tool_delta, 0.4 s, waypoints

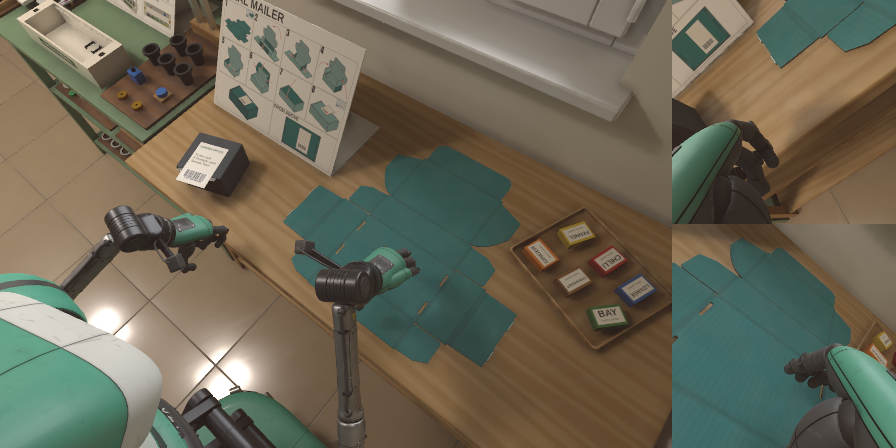R 8 810 344, -1 100 -1, 66 1 75, 96, tips 15 -12 123, 21 106 124, 4 106 125, -13 107 122, -28 104 102. L -357 844 432, -9 99 -11, -65 -14 -75, 36, tips 16 -11 115, 16 -80 109, 6 -44 74, -10 -40 66, -21 -39 59. Base. Camera 870, -8 86 51, 100 9 0

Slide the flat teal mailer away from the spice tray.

R484505500501500500500 L510481494500500499493t500495493i500503498m501500500r499500500l500500500
